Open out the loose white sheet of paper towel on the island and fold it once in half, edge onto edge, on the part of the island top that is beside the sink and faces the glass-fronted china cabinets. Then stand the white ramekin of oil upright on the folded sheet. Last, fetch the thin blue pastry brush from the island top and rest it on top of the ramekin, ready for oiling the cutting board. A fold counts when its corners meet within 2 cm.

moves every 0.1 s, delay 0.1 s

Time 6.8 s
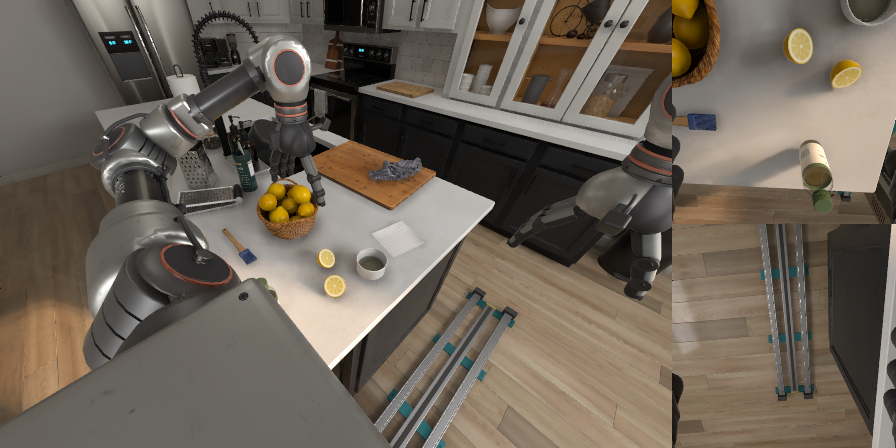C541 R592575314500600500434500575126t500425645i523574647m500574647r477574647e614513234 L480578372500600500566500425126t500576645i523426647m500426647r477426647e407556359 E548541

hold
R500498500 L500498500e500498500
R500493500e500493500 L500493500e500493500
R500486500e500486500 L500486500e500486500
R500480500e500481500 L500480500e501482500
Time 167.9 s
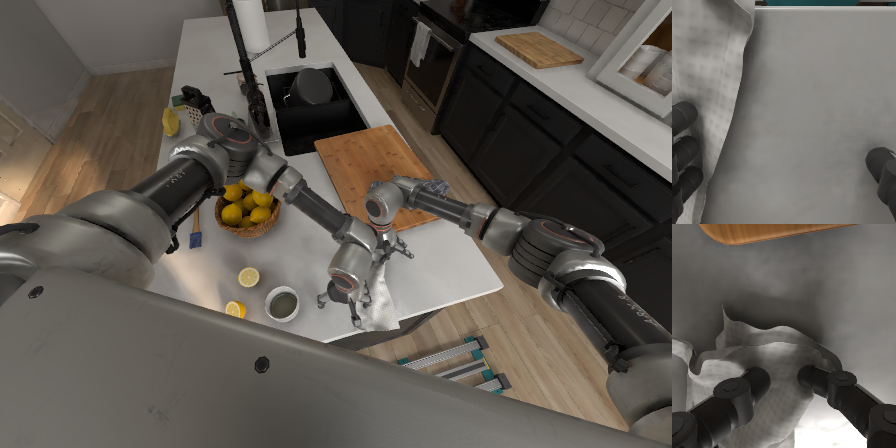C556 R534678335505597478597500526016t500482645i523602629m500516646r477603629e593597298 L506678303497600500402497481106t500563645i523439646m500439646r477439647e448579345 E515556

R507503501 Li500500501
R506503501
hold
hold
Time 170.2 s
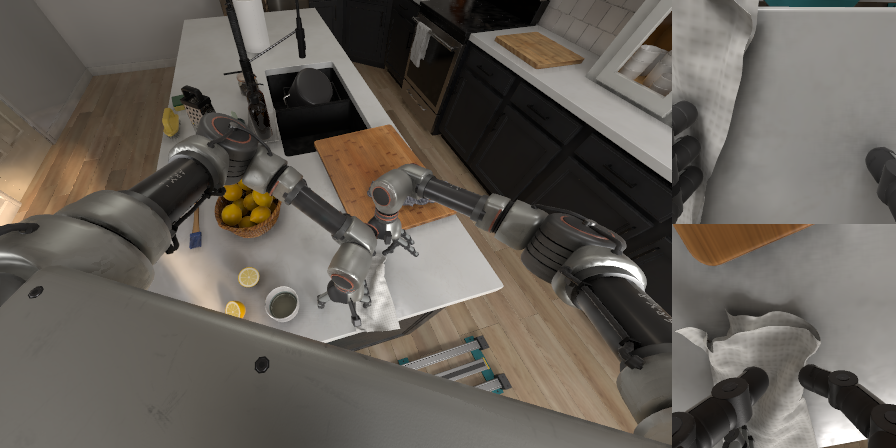C556 R533668338501598480600500502018t500481645i523602629m500517646r477603629e596594299 L506678303497600500402497481106t500563645i523439647m500439646r477439647e448579345 E515556

R484501509496515500500
R488501507497512500500 Li500501500
R494500504
R498500501500502500500
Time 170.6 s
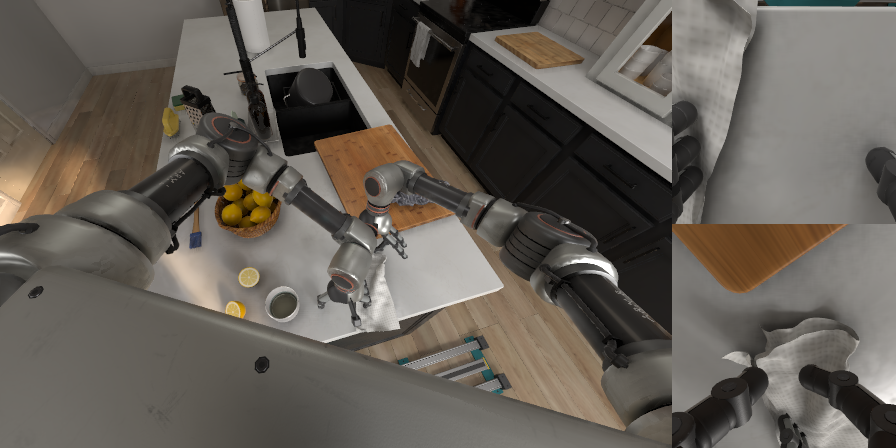C556 R526669342495597474598500480019t500481645i523602629m500517646r477603629e589595301 L506678303497600499402497481106t500563645i523439647m500439646r477439647e448579345 E515556

hold
Li500501500
R501501500500501500500
R503503500500504500500
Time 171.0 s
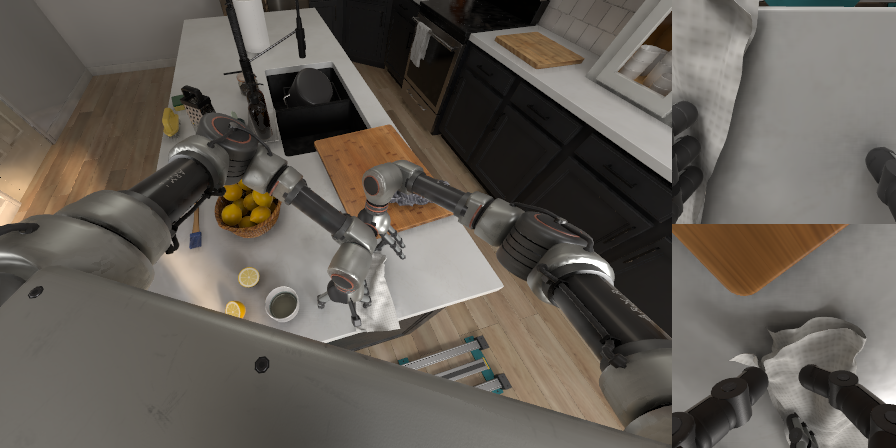C556 R526669342495597474597500477019t500481645i523602629m500517646r477603629e588596301 L506678303497600500402497481106t500563645i523439647m500439646r477439647e448579345 E515556

R505506500500508499500
R507509500500512499500
R508511500500514499500
R507510499499513499500
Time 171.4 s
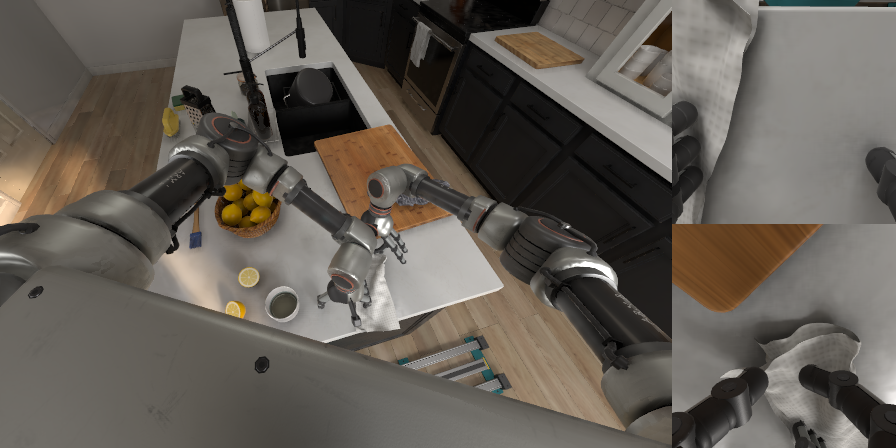C556 R528672342492597475593498464019t500481645i523602629m500517646r477603629e590597300 L506678303497600500402497481106t500563645i523439647m500439646r477439647e448579345 E515556

R505507500499510499500
R502504500500506499500
R501501500
R500500500
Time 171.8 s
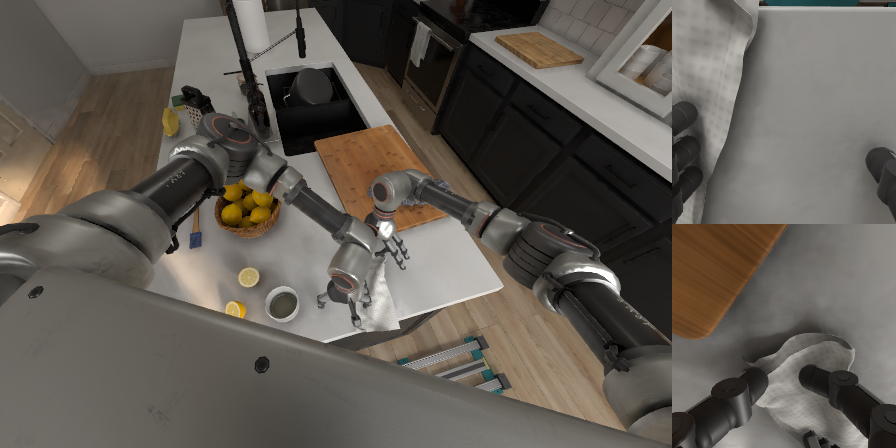C556 R530674342490597476588497453019t500481645i523602629m500517646r477603629e591599298 L506678303497600500402497481106t500563645i523439647m500439646r477439647e448579345 E515556

hold
Lm500500501
R499503499500501500500
R499506498500502500500
R499508498500502500500
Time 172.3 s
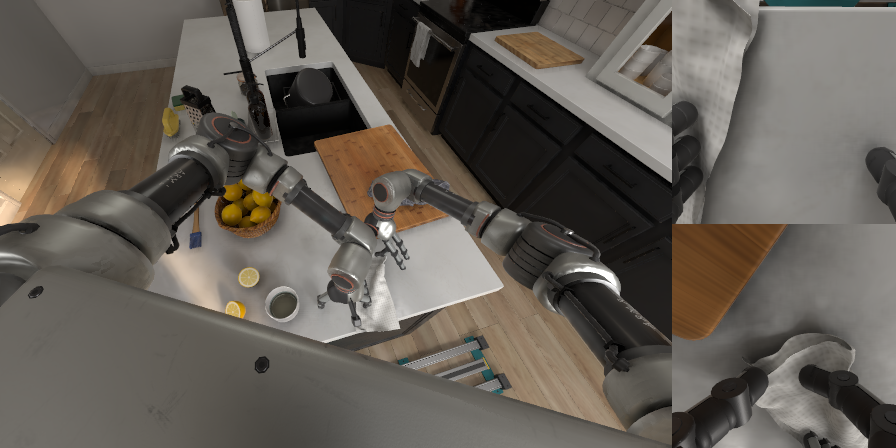C556 R530675342490597476588497452019t500481645i523602629m500517646r477603629e592599298 L506678303497600500402497481106t500563645i523439647m500439647r477439647e448579345 E515556

R499508498500502500500e498508496
R499507498 Li500499500m500500499
R500506499 Li500499500
R501503499 Li500499500
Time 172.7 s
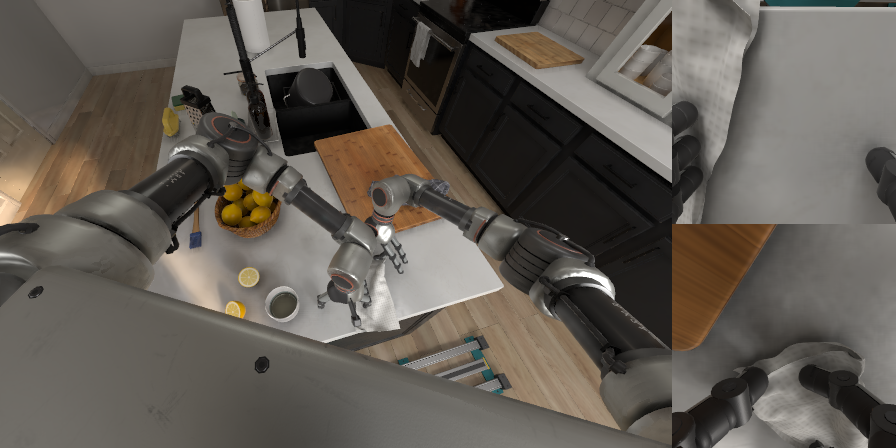C556 R529678341490597476586497450019t500481645i523602629m500517646r477603629e591602296 L506678303497600500402497481106t500563645i523439647m500439647r477439647e448579345 E515556

Li500501500
hold
hold
hold
R500502500501501502500
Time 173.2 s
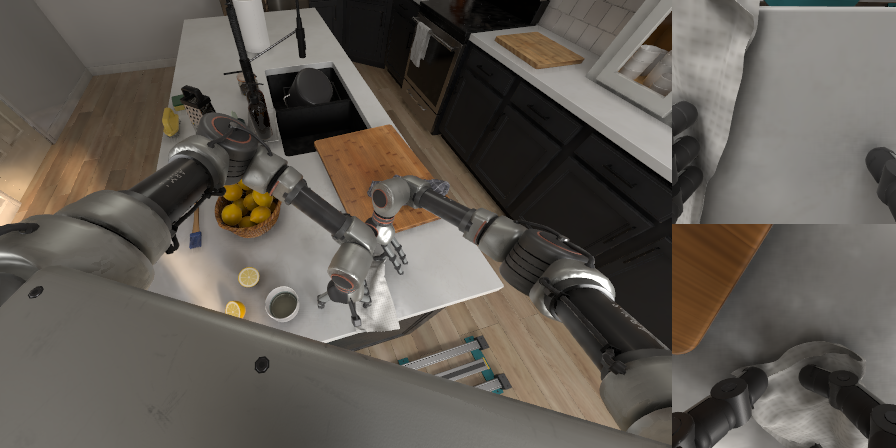C556 R529678340490597476586497450019t500480645i523602629m500517646r477603629e591602296 L506678303497600500402497481106t500563645i523439646m500439646r477439647e448579345 E515556

R501502500502501504500
R502503499502501504500
R501503499502502504500
hold
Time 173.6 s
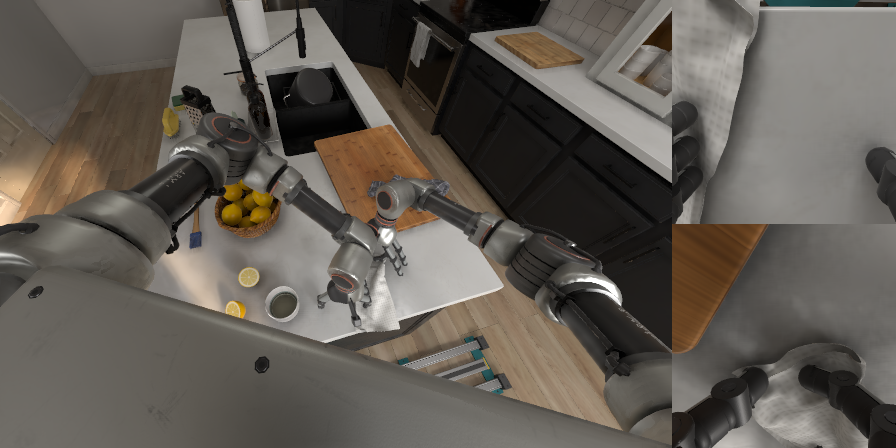C556 R529679340483596480585504448018t500481645i523602629m500517646r477603629e595603294 L506678303497600500402497481106t500563645i523439646m500439646r477439647e448579345 E515556

R500502500m500501501
hold
hold
R500503501500496497500t500498500m500504502
R499503501500492495500t500497500m500506502
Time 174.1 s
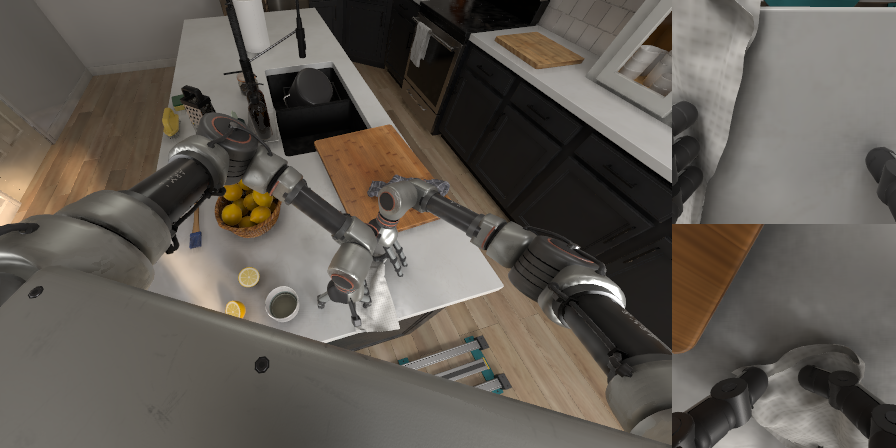C556 R529679340485597480586503450018t500481645i523602629m500516646r477603629e594603294 L506678303497600500402497481106t500563645i523439646m500439646r477439647e448579345 E515556

R500503501500492496500t500496500m500508502
R500504500501493498500m500508502
R501504500501494499500t500493501m500510501
R502503500501494499500t500493501
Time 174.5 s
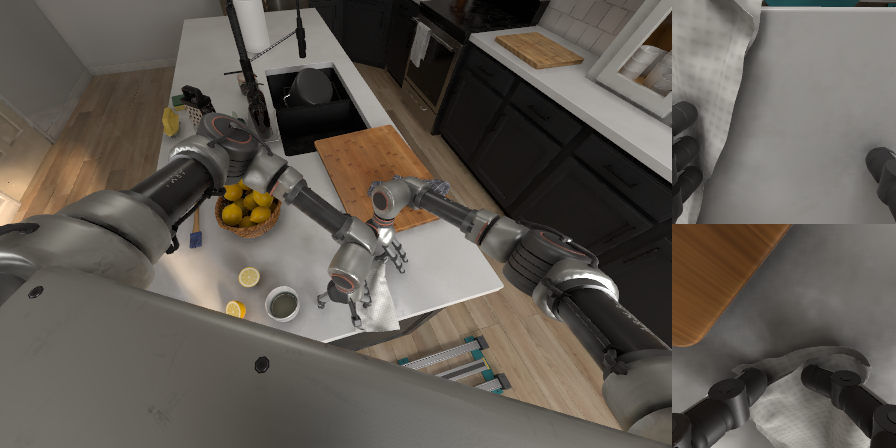C556 R530679341490597479591500458021t500480644i523602629m500519646r477603629e593602296 L506678303497600500402497481106t500563645i523439646m500439646r477439647e449579345 E515556

R502503500501494499500t500489501m500513501
R501503500501495499500 Li500500501
R500503501500496500500t500488501m500512501
R500503501500496500500t500490501m500510501
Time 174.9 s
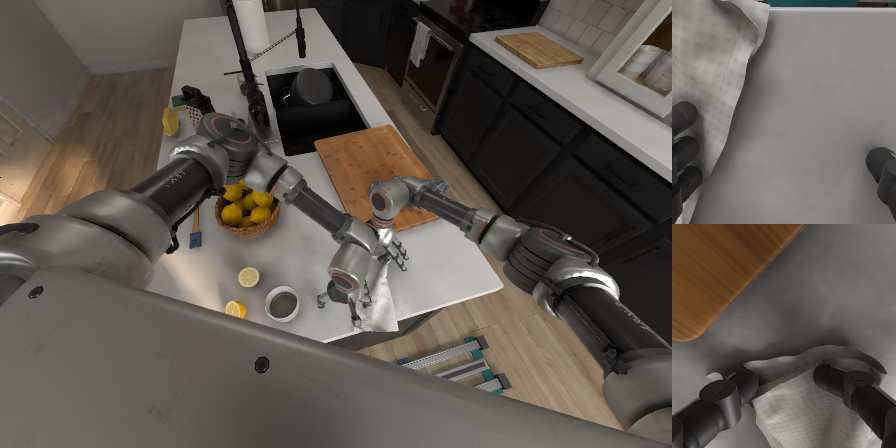C556 R530679341493598480594500466038t500472644i523602629m500528646r477603629e592601297 L506678303497600500402497481106t500563645i523439647m500439646r477439646e448579345 E515556

Rt500491501
Rt500502500i500500501m500496500r500499501
Rt500514497i500498502m500479495r500495504 Li500501500
Rt500526492i500494505m500464486r500494505
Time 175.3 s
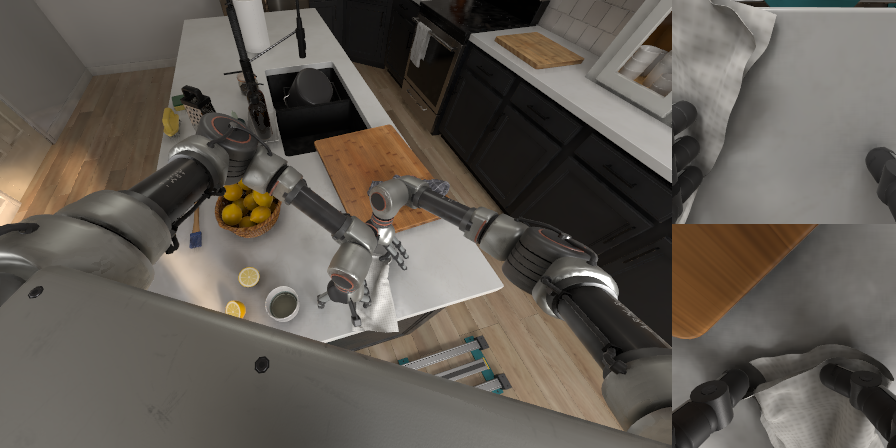C556 R530679341493598480595500468043t500469644i523603629m500529646r477602629e592601297 L506678303497600500402497481106t500563645i523438647m500439646r477439647e448579345 E515556

Rt500531488i500494505m500460480r500494505
Rt500492503i500503498m500516505r500504497
Rm500527511 Li500501500
L500501500500500500500
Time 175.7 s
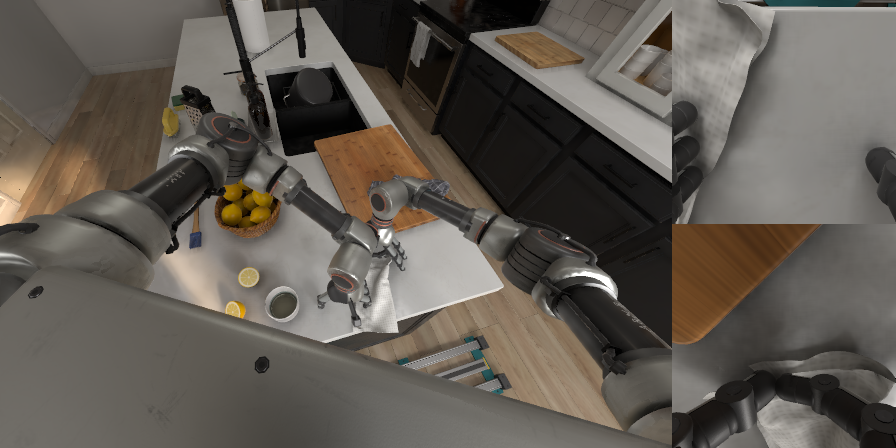C556 R530679341493598480595500468016t500482642i523601630m500516644r477601630e592601297 L506678303497600499402497481106t500563645i523439647m500439646r477439647e448579345 E515556

Rt500486504
Rt500488503m500507502
Rt500489502m500506501
Rt500489501m500505501
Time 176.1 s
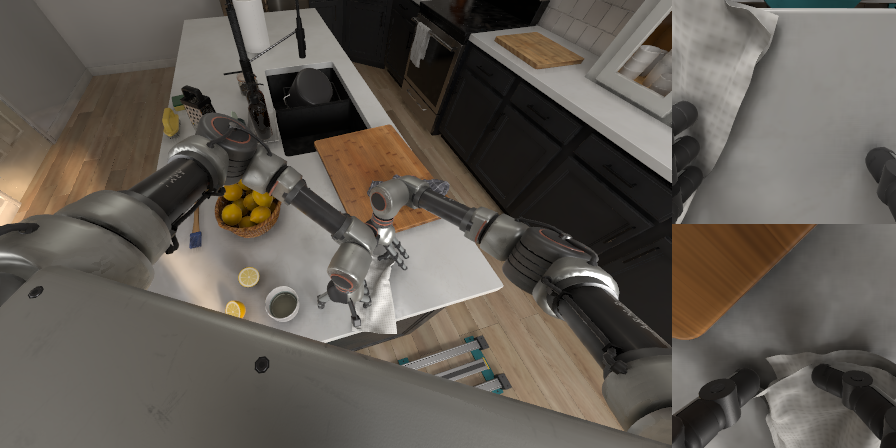C556 R530679341493598480595500468034t500474644i523603629m500526646r477602629e592601297 L506678303497600499402497481106t500563645i523439647m500439646r477439647e448579345 E515556

hold
Rt500492501m500504501
hold
Rt500496501 Li500501500
hold
R500497500t500497501
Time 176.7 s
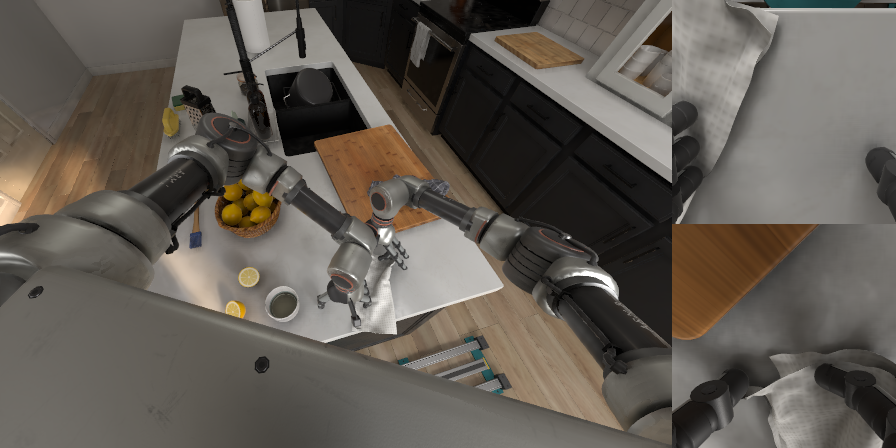C556 R530679341493598480595500468041t500468645i523603629m500527646r477602629e592601297 L506678303497600499402497481106t500563645i523439647m500439646r477439647e448579345 E515556

R499491501500499499500t500498501
R498485503t500502500m500500501
R497483503500498500500t500505500m500498500
R494481504499494501500m500497499
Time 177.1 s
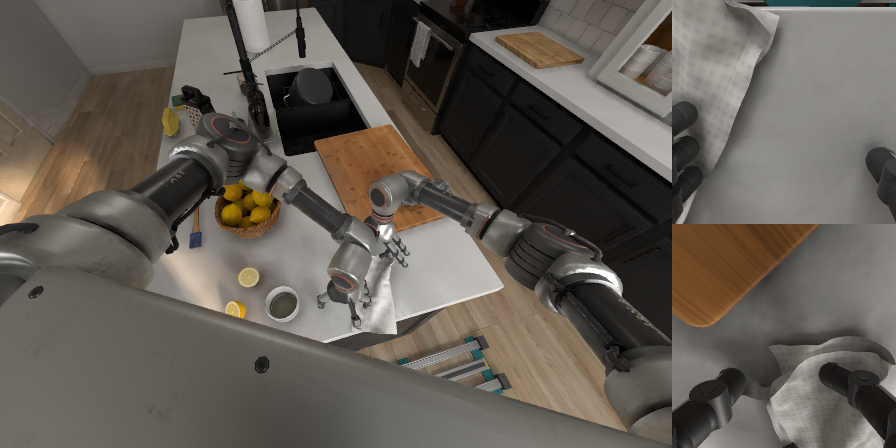C556 R530674341494598480595499469045t500467645i523603629m500530647r477602629e592599297 L506678303497600499402497481106t500563645i523439646m500439646r477439647e448579345 E515556

R492479506498490501500
R491480507497490500500
R492485505498492500500
R495491503499495500500
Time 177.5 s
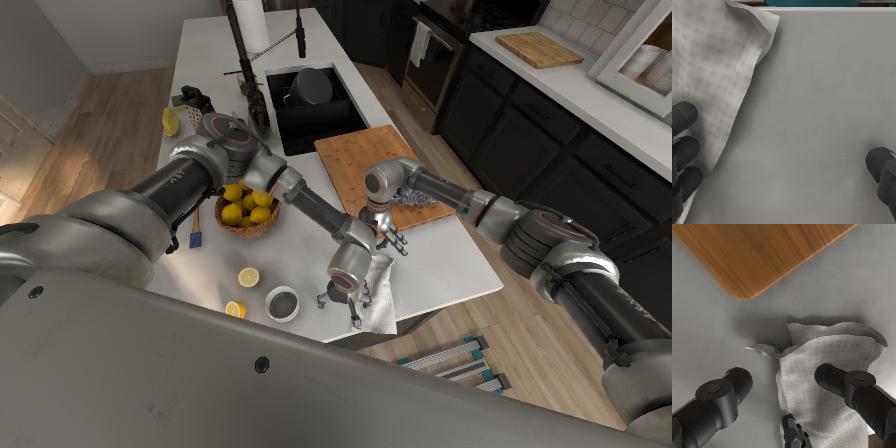C556 R526665344496597477598499483039t500471645i523603629m500527646r477603629e588594302 L506678303497600499402497481106t500563645i523439646m500439646r477439647e448579345 E515556

hold
hold
hold
hold
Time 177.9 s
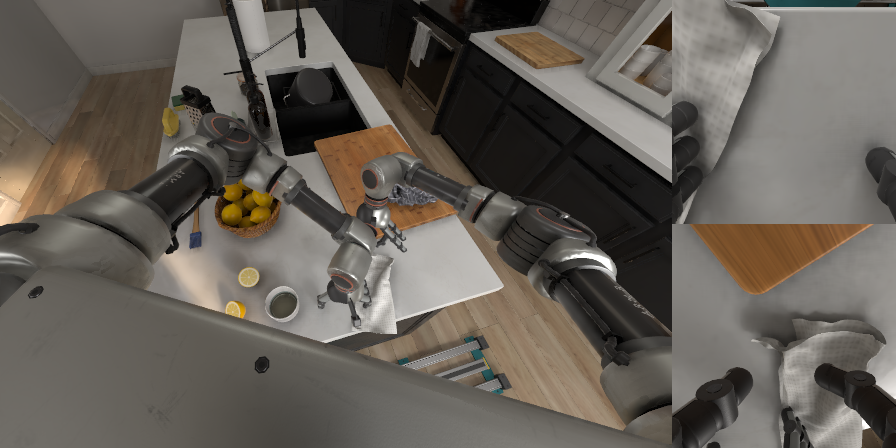C556 R526664344497597476599499484039t500471645i523603629m500527646r477602629e587593302 L506678303497600499402497481106t500563645i523439646m500439646r477439647e448579345 E515556

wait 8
Li500500501
hold
hold
hold
hold
Li500500499
hold
hold
hold
hold
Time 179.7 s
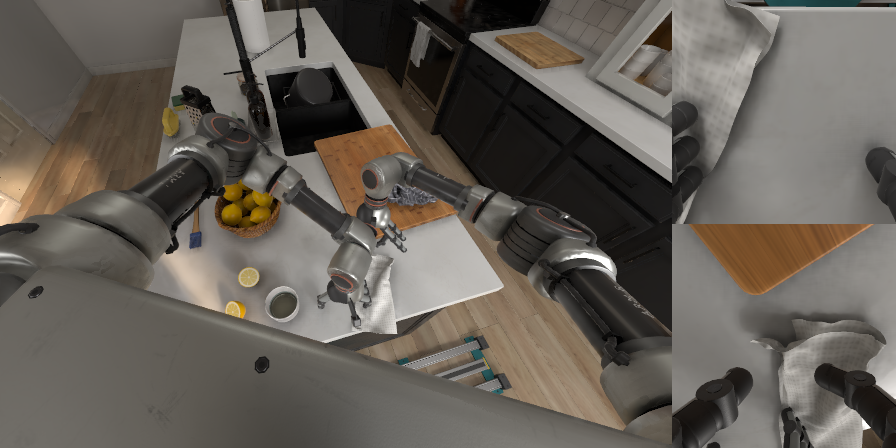C556 R526664344497597476599499484039t500471645i523603629m500527646r477602629e587593302 L506678303497600499402497481106t500563645i523439646m500439646r477439647e448579345 E515556

hold
hold
Lm500500501
Li500500501
Lm500501501
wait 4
Lm500501500
hold
Li500500499
hold
hold
hold
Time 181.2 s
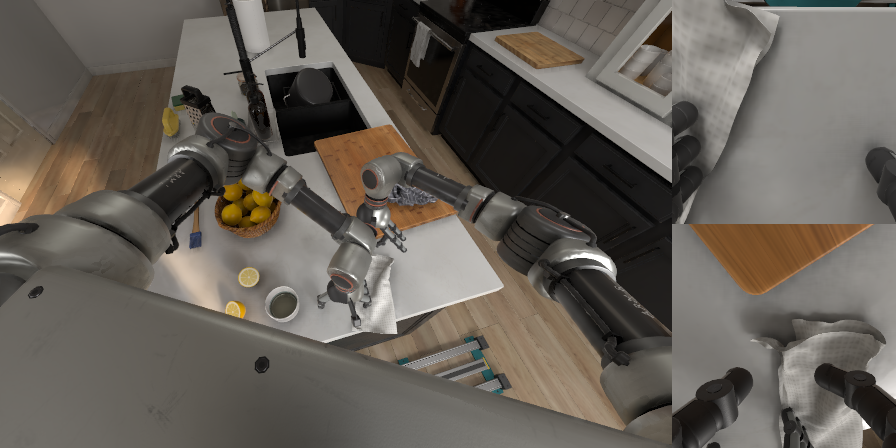C556 R526664344497597476599499484039t500471645i523603629m500527646r477603629e587593302 L506678303497600499402497481106t500563645i523439646m500439647r477439647e448579345 E515556

hold
Lm500501499
hold
hold
hold
Li500500501m500500501
hold
hold
hold
hold
hold
hold
Lm500499500
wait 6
Li500500499
hold
hold
hold
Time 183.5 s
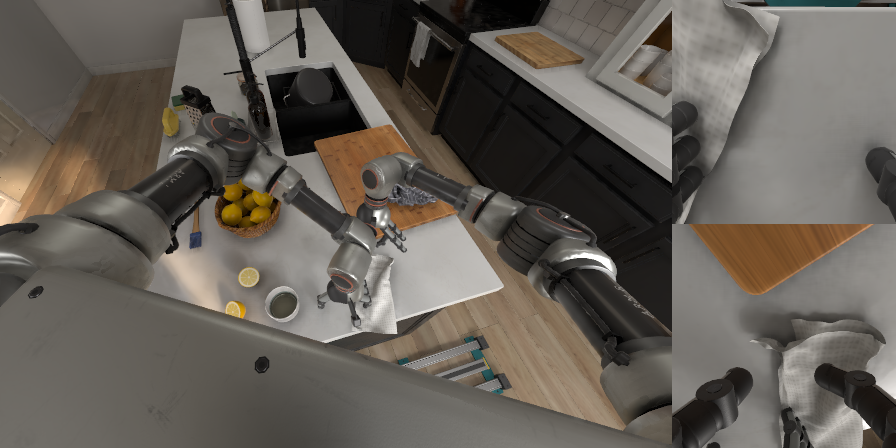C556 R526664344497597476599499484039t500471645i523603629m500527646r477603629e587593302 L506678303497600499402497481106t500563645i523439646m500439647r477439647e448579345 E515556

hold
Li500500501
hold
hold
hold
Lm500500499
hold
hold
hold
Li500501500m500500501
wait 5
R499502499500494499500t500503499m500498500
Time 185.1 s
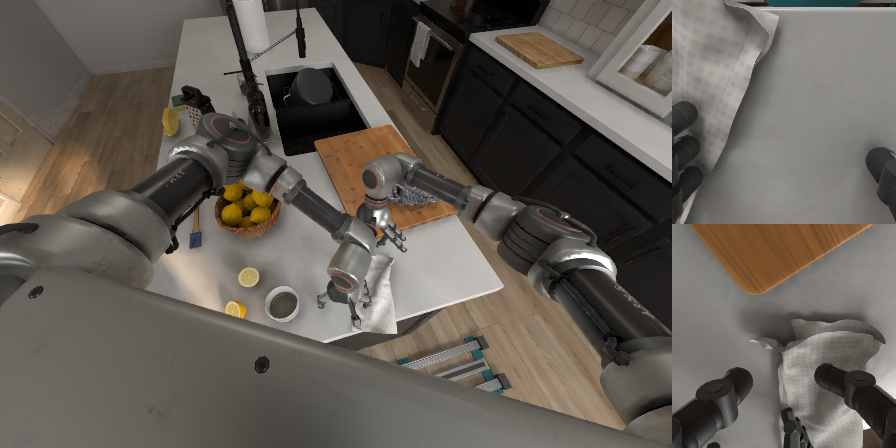C556 R526664344497597476599499484039t500471645i523603629m500527646r477603629e587593302 L506678303497600499402497481106t500563645i523439647m500439647r477439647e448579345 E515556

R497504498499487498500t500506499m500495500 L500501500
R495506497498482497500
R494507497498479497500t500505500m500495500
R494507497499478496500t500505500m500495500
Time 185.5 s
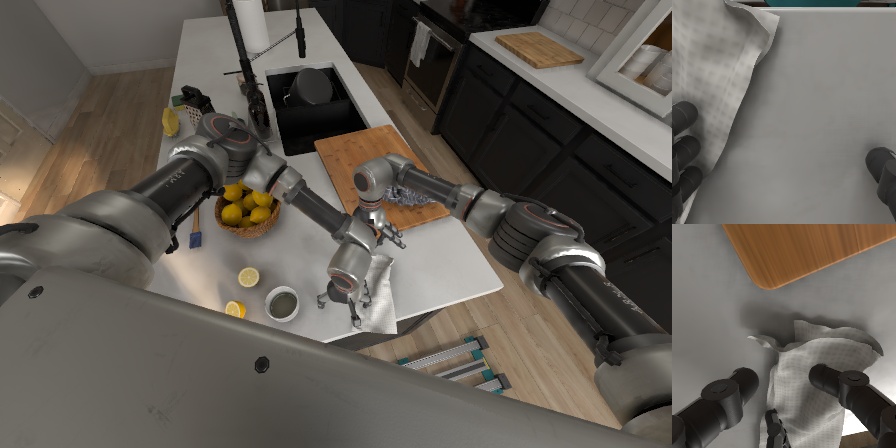C556 R524667343507596474599496509029t500476645i523603629m500522646r477603629e581592304 L506678303497600499402497481106t500563645i523439647m500439647r477439647e448579345 E515556

R495507496499477496500t500502500m500499500
R495507496499477496500t500508498i500499501m500488497r500499501
R495507496498478497500t500502500i500500499m500498500r500500499
R495506497499482497500t500506498i500499501m500491497r500499501
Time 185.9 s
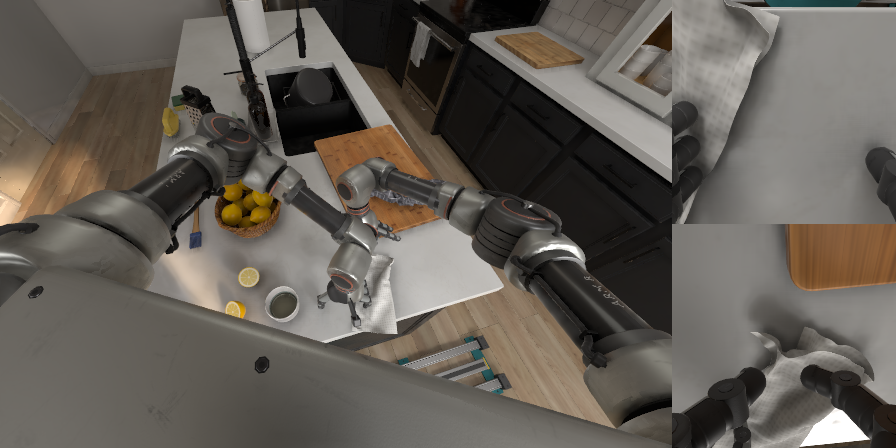C556 R522670341520595477590491542016t500481644i523602630m500515645r477602630e573591306 L506678303497600499402497481106t500563645i523439647m500439647r477439647e448579345 E515556

R497504498499486498500t500499501i500501499m500503501r500501499 Li500500499m500500499
R498502499499492499500r500503497
Rm500505502r500502498 Lm500501500
Rr500502498 L500501500
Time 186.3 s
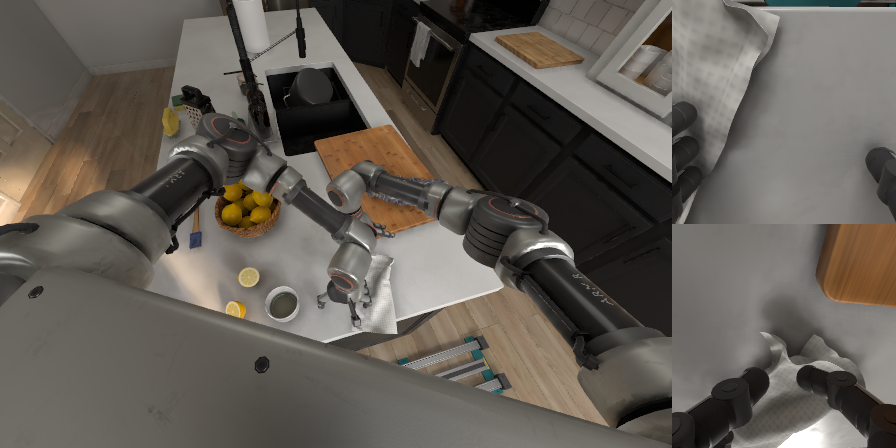C556 R521671341525594479583490554019t500481645i523601631m500517646r477600631e571591306 L506678303497600499402497481106t500563645i523439646m500439646r477439647e448579345 E515556

Ri500502498r500503497 Li500500501
R500501500
R500505500
R501509499
R501511499501500500500
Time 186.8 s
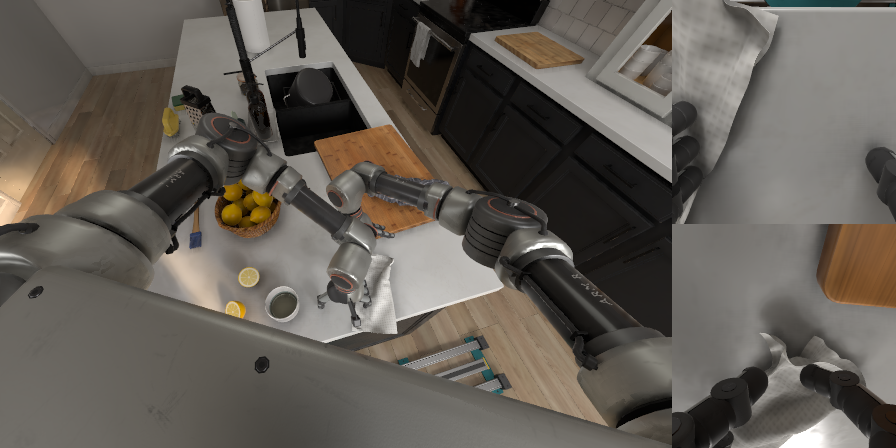C556 R521672341525594479584490554020t500481645i523601631m500518646r477601631e570591306 L506678303497600499402497481106t500563645i523439646m500439646r477439647e448579345 E515556

R500511500
R500511500
R500510499500499500500
R500506500
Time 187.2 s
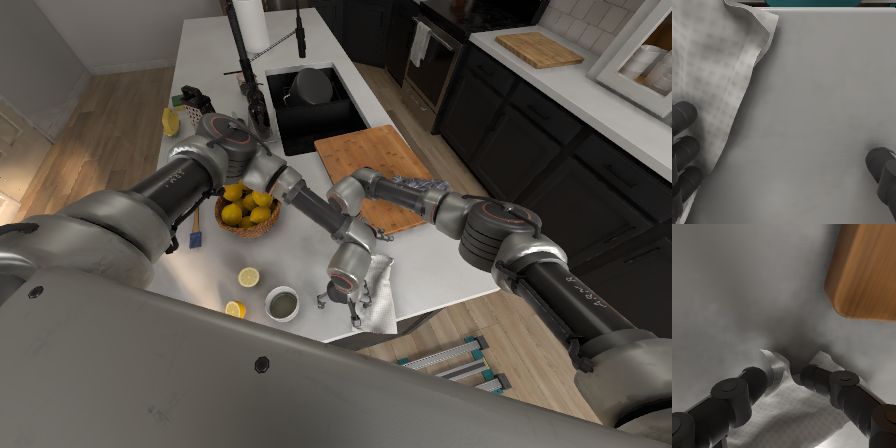C556 R521677340525595480583489554020t500481645i523601631m500518646r477601631e569593305 L506678303497600499402497481106t500563645i523439647m500439646r477439647e448579345 E515556

Li500501500m500501501
hold
hold
hold
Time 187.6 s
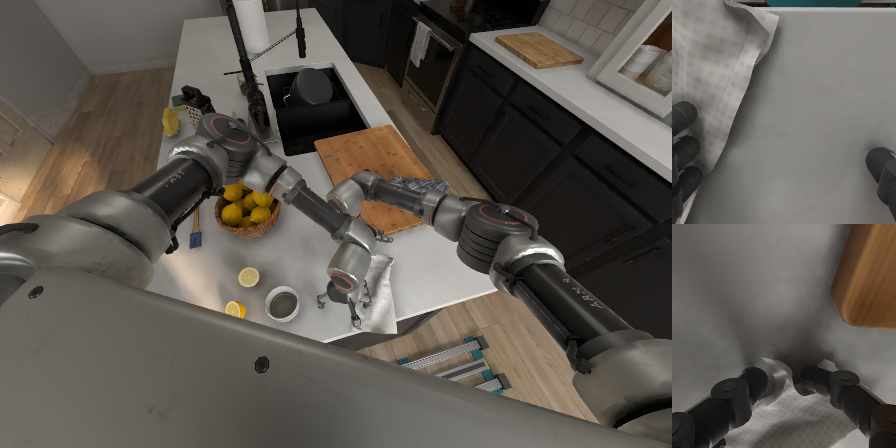C556 R521678340525595480583489555020t500481645i523601631m500518646r477601631e569594305 L506678303497600499402497481106t500563645i523439646m500439647r477439647e448579345 E515556

Rt500505500i500502498m500495500r500502498
hold
Rt500505500m500495500
Rt500505500m500495500
Rt500505500m500495500 Li500500501m500501500
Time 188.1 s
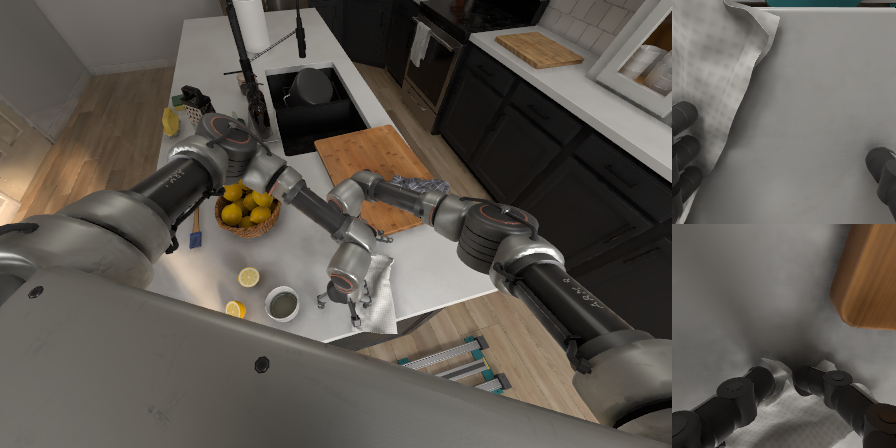C556 R521678340525595480583489555011t500485645i523600631m500514647r477600632e569594305 L506678303498600499402497481106t500563645i523439646m500439647r477439647e448579345 E515556

Rt500505500m500495500
Rt500505500m500495500
Rt500505500m500495500
Rt500505500m500495500
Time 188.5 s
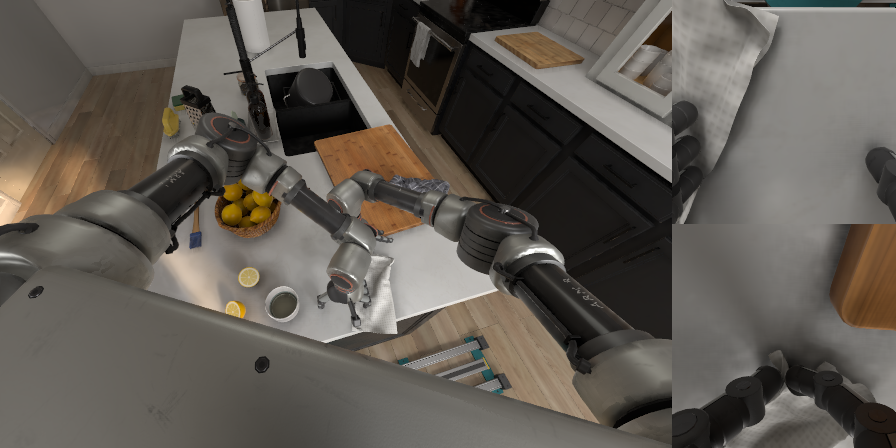C556 R521678340526595480583489555000t500490645i523600631m500508647r477600632e569594305 L506678303498600499402497481106t500563645i523439647m500439647r477439647e448579345 E515556

Rt500506500m500494500 Li500501500
Rt500506499m500492499
Rt500504498m500493497
Rt500507497i500500499m500489495r500501499
Ri500498501r500499501
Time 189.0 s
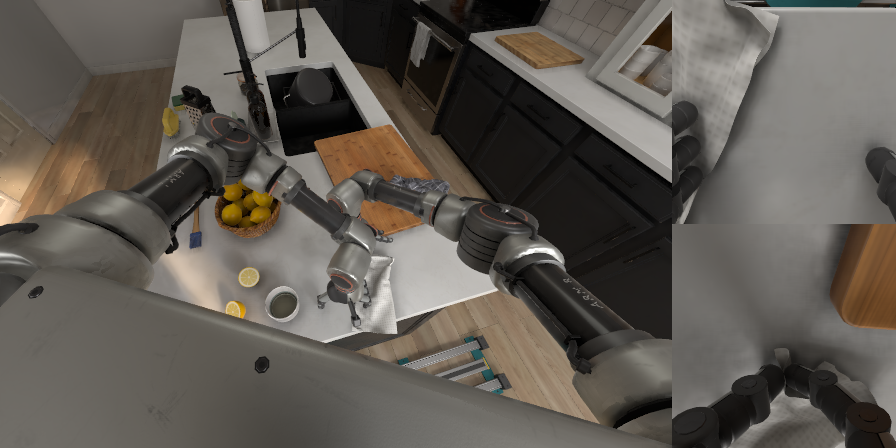C556 R521678340525595480583489555000t500491646i523600632m500507649r477600632e569594305 L506678303498600499402497481106t500563645i523439647m500439647r477439647e448579345 E515556

Ri500498502r500498502
hold
Ri500501499r500498501
Li500500499
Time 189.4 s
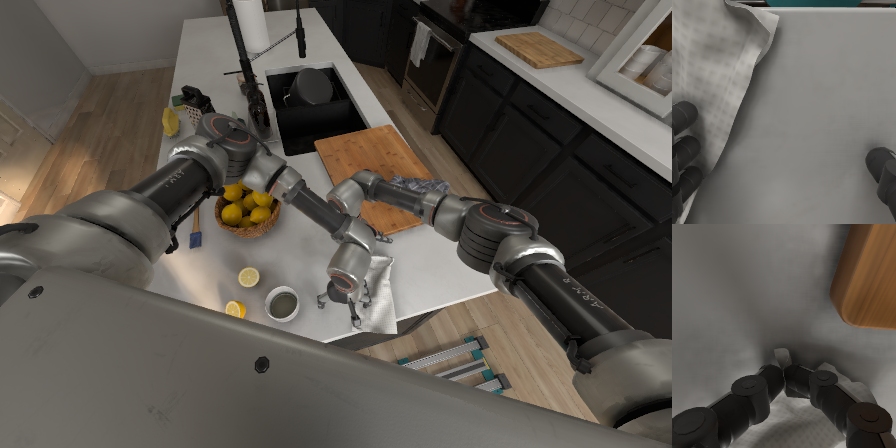C556 R521678340526595480583489555000t500492646i523596635m500507649r477597634e569594305 L506678303498600499402497481106t500563645i523439647m500439647r477439647e448579345 E515556

Rr500499501
R501500500500503500500r500496503
R502499501501508500500i500501499
R503498502501512501500i500501499r500499501 Li500500501
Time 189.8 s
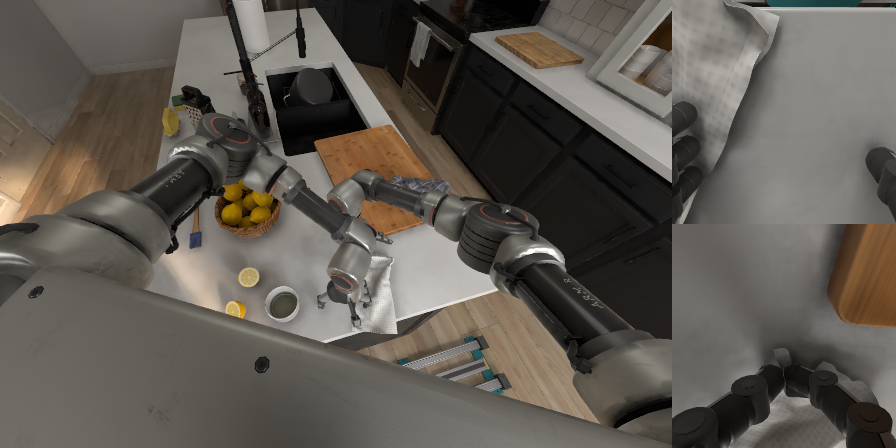C556 R522678340525595479586489550000t500492646i523594636m500507649r477593637e569594305 L506678303497600499402497481106t500563645i523439646m500439647r477439647e448579345 E515556

R504498502501515501500r500499500
R504498502501516501500r500500499
R504498502501515501500
R504498502501515501500r500499501
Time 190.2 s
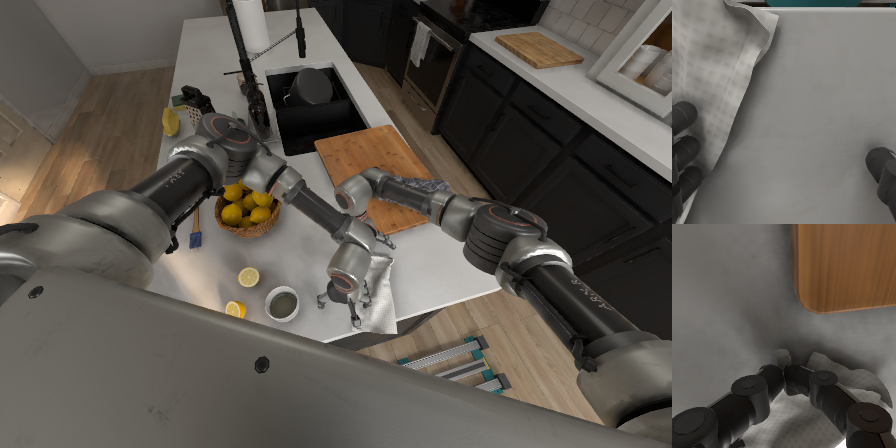C556 R523677341518595476595489529000t500492646i523592638m500507649r477592637e573594304 L506678303497600499402497481106t500563645i523439647m500439647r477439647e448579345 E515556

R505498502501516500500
R505498501501516500500
R506499501501515500500
R506500501501515500500
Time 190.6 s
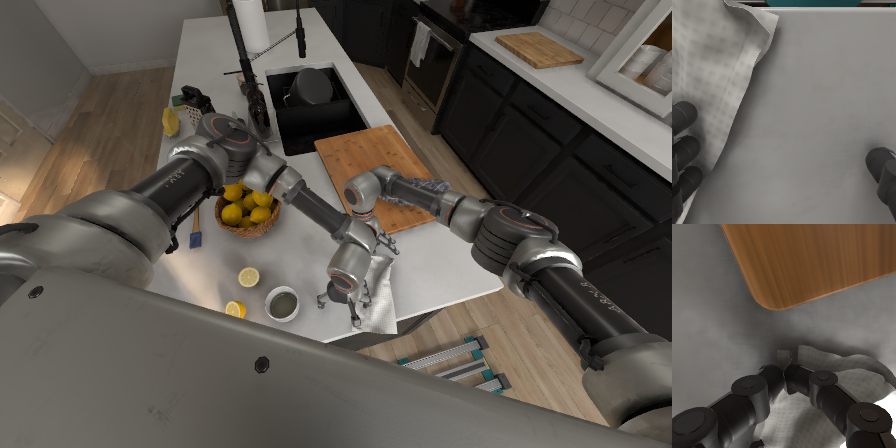C556 R525676342512596474599489506000t500492646i523592638m500507649r477591638e577595304 L506678303497600499402497481106t500563645i523439647m500439647r477439647e448579345 E515556

R506500501501516500500
R506500501501516500500
R506500501501515500500 Li500501500
R506500501501514500500
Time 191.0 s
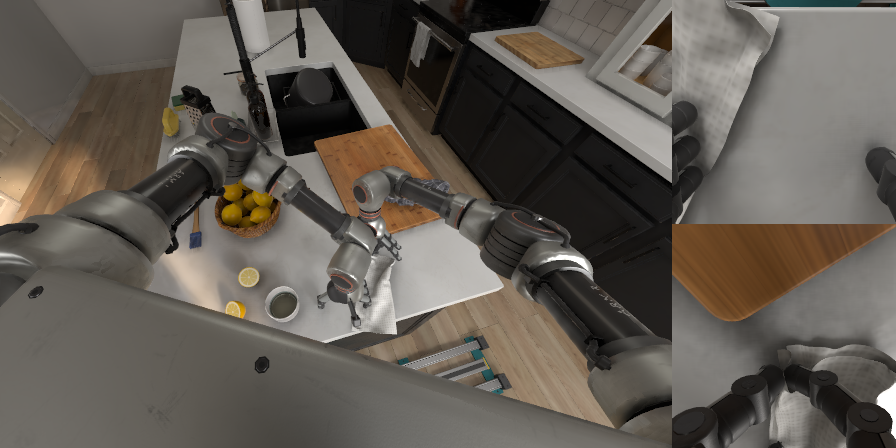C556 R528676342506596474598489482000t500492646i523592638m500507649r477591638e582596302 L506678303498600499402497481106t500563645i523439647m500439647r477439647e448579345 E515556

R505499501501513500500e509505495
R504500501500509500500
R502500500500504500500
R500500500
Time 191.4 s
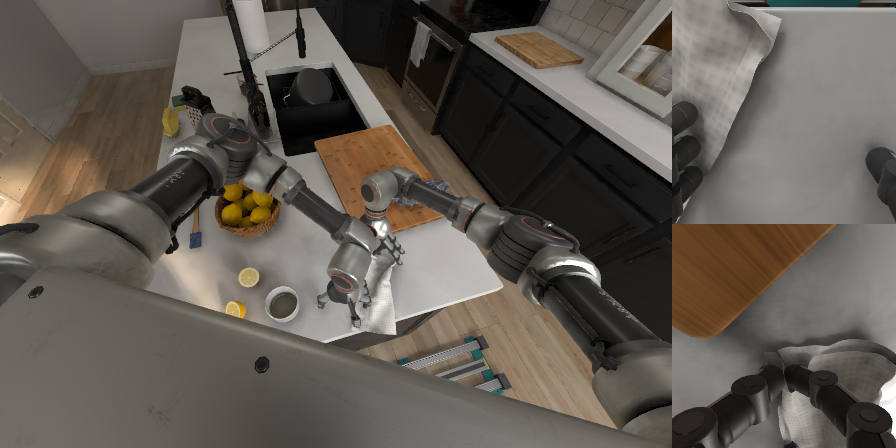C556 R529676342502596474594489469000t500492646i523592638m500507649r477591638e584598301 L506679303497600499402497481106t500563645i523439647m500439647r477439647e448579345 E515556

hold
hold
R503501500500504500500
R505501499501509500500
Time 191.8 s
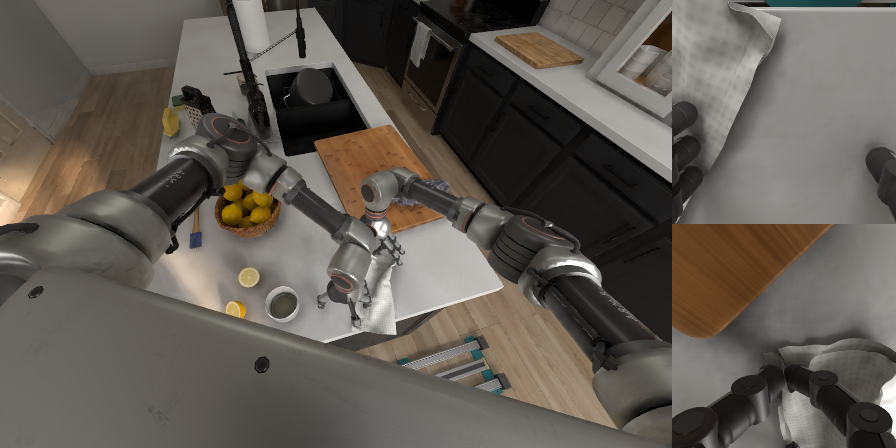C556 R530676342502597474594489466000t500492646i523592638m500507649r477591638e585598300 L506679303498600499402497481106t500563645i523439647m500439647r477439647e448579345 E515556

R506501498501512500500
R506501498501512500500
R506501498501512499500
R507501498501512499500
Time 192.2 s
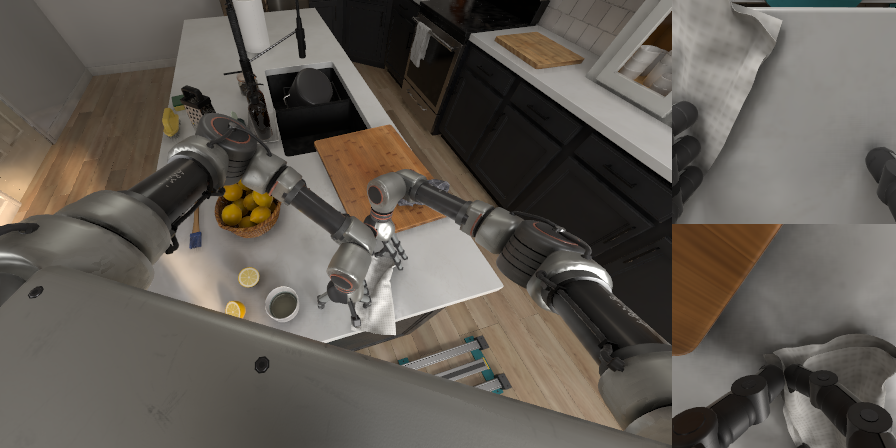C556 R532676341498597476586490450000t500492646i523592638m500507649r477591638e590599298 L506679303497600499402497481106t500563645i523439647m500439647r477439647e448579345 E515556

R506501498501512500500
R505501498500510500500
R503500499500506500500
hold
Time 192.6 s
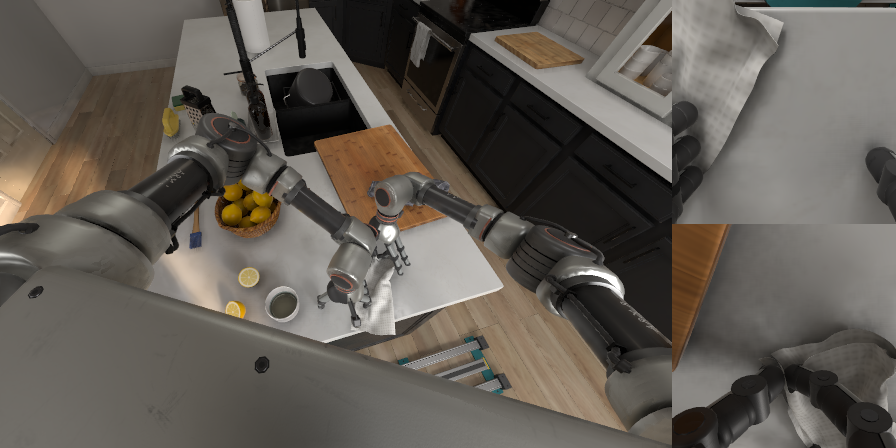C556 R534677341495597477578490438000t500492646i523592638m500507649r477591638e594600296 L506679303497600499402497481106t500563645i523439647m500439647r477439647e448579345 E515556

hold
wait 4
Rt500506497i500503498m500491496r500501499 Li500499500
Rt500500498i500506495m500498497r500505496 Li500499500
Rt500493499i500506495m500506498r500510492 Li500499500
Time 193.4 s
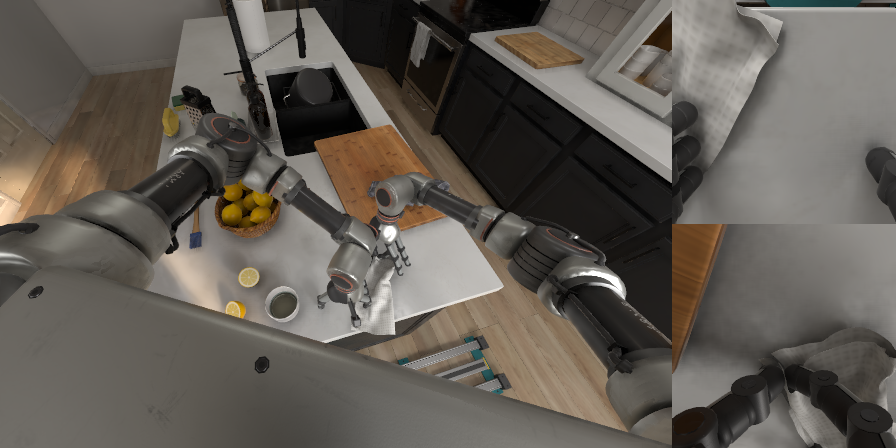C556 R534677341495597477578490438000t500491646i523594637m500508648r477592637e594600296 L506679303497600499402497481106t500563645i523439647m500439647r477439647e448579345 E515556

Rt500491499m500508498r500510492 Li500501500
Rt500491500m500508500 Li500501500
Rt500495500i500505496m500505500
Rt500498500
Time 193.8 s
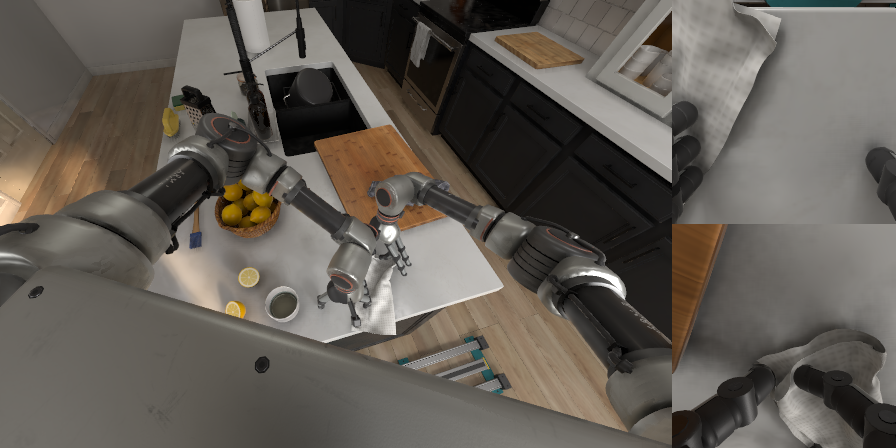C556 R534677341495597477578490438015t500483645i523596635m500515647r477602630e594600296 L506679303497600499402497481106t500563645i523439646m500439647r477439647e448579345 E515556

Li500500501
Ri500504496 Li500500501
Ri500504496
Li500500499
Ri500502498
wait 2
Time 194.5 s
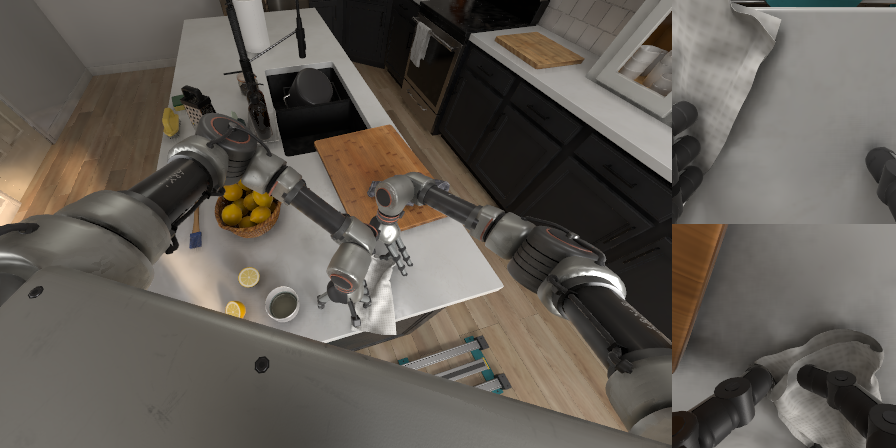C556 R534677341495597477578490438016t500483645i523598634m500516646r477602629e594600296 L506679303497600499402497481106t500563645i523439646m500439647r477439647e448579345 E515556

R500495501i500505496
R500489501t500497500m500503500
R500485502t500493500i500504496m500506500
R499485502500498500500t500494500i500503497
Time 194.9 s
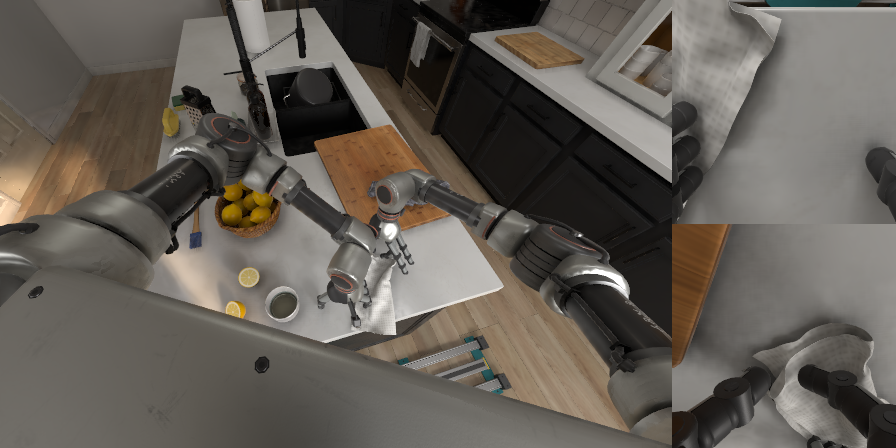C556 R534673341495597477578490438018t500481645i523600631m500517646r477602629e595599297 L506679303497600499402497481106t500563645i523439646m500439647r477439647e448579345 E515556

R498487502500492502500i500503497
R498489503501487504500
R498489504501485505500
R498489504501485505500
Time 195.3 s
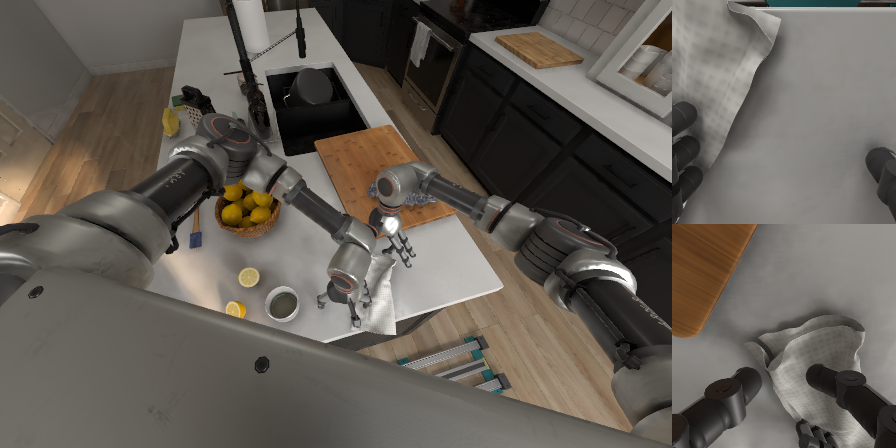C556 R533667342494597478587495452028t500476645i523600632m500522646r477602629e596595298 L506679303497600499402497481106t500563645i523439646m500439646r477439647e448579345 E515556

R497491503501486505500i500504496
R498493502500489504500
R499496502500494502500
hold
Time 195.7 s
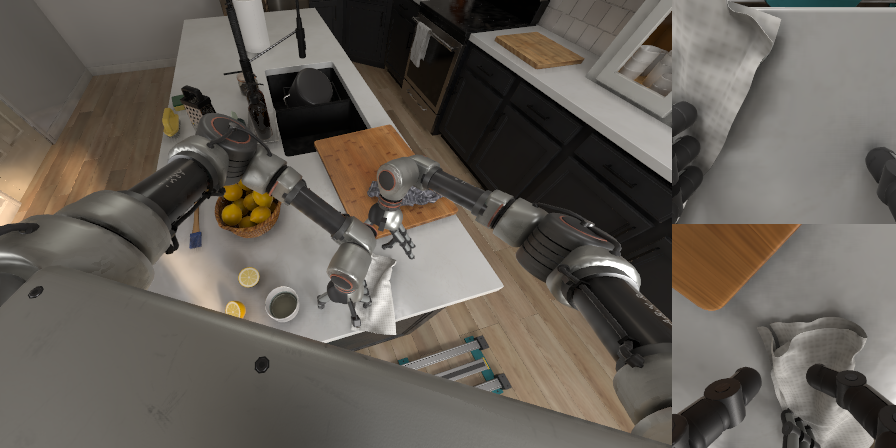C556 R532664343492597477594500466028t500476645i523600632m500522646r477602629e596594299 L506679303497600499402497481106t500563645i523439646m500439646r477439647e448579345 E515556

R500500500
hold
Li500500501
L499502499500497501500
L498503498500493501500
L497503497500491501500
